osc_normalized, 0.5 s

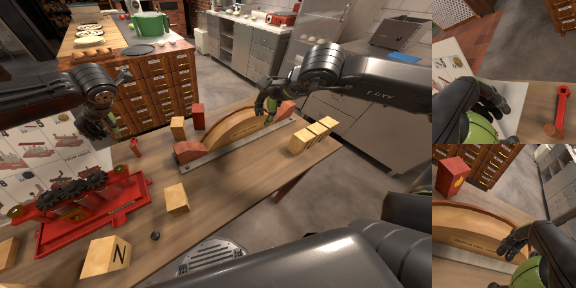R 440 -266 1007, 0 0 -100, 100 0 0, 38, tips 15 20 125, 24 73 125, 7 73 125, -10 40 66, -22 39 59. L 519 247 969, -1 -1 -100, -50 -87 1, 31, tips 15 -24 124, 21 -70 125, 4 -70 125, -13 -71 122, -27 -73 109. Base. Camera 98 -18 1317, 64 -15 -76, -23 -97 0

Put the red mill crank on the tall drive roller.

[-0.001, -0.002, 0.000, 0.000, 0.000, 0.000, 0.21, 0.000, 0.000, 0.000, 0.000, 0.000, 0.000, 0.000, 0.000, 0.000, 0.000, 0.000, 0.000, 0.000, 0.000, 0.000, 0.160, -0.064, -0.072, 0.000, -0.006, 0.568, 0.34, 0.000, 0.000, 0.000, 0.000, 0.000, 0.000, 0.000, 0.000, 0.000, 0.000, 0.000, 0.000, 0.000, 0.000, 0.000, 0.000, 0.000, 0.000]
